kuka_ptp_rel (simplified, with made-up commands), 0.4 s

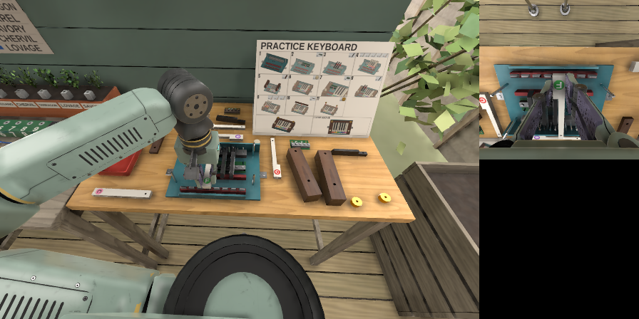R joints -93 101 69 139 67 95 131, 503 102 72, 1 0 -100, 0 100 0, 22. Torso joints 573. Base. Camera 231 3 496, 62 2 -78, 4 -100 0

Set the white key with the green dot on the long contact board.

PTP_REL {A1 0.05, A2 -0.52, A3 1.31, A4 0.59, A5 1.30, A6 -0.61, A7 -0.25}
GRIP(0.0)
